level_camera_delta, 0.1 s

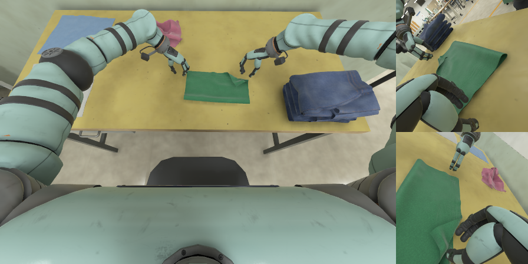R 212 462 426, -3 98 -18, -80 9 59, 23, tips 13 21 104, 18 58 105, 3 57 105. L -87 492 455, 0 100 0, -98 0 17, 28, tips 13 -19 104, 18 -60 105, 3 -59 105. Base. Head 0 63. Camera 1325, 0 95 32, 100 0 0

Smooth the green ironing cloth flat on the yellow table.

R495498492502509498492t500504500i500495500m500495500 L501493500500491500502t500501500i500499500m500499500 B500500500 E500499
